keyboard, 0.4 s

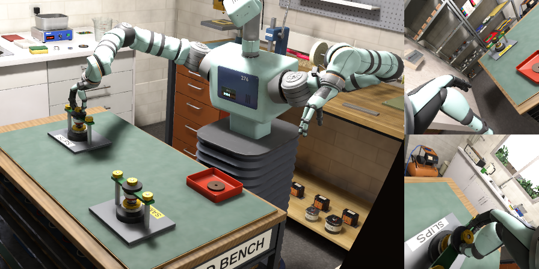R -389 630 1617, 0 100 0, -77 0 64, 29, tips 12 19 104, 21 61 105, 5 62 105. L 333 485 1225, 0 100 0, 65 0 76, 81, tips 13 10 103, 18 -89 104, 3 -90 105. Camera 767, 3 40 92, 100 -7 0

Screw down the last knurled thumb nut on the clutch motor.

R> q8 z5 thumb 0 -1 0
